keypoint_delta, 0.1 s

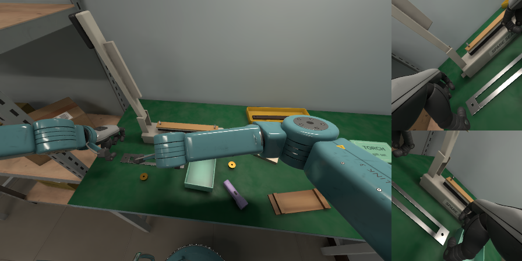R -55 455 282, 0 100 0, 11 0 99, 30, tips 16 16 107, 16 78 108, 6 44 74. L -277 446 306, 1 100 0, -10 0 -99, 30, tips 16 -16 107, 16 -78 108, 6 -43 74. Base. Camera 513, 0 75 66, 100 0 0

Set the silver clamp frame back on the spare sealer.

R500526500500500500500500500t500500500i500500500m500500500 L500533500497500496499500504t499501500i500500500m500500500 B500500500
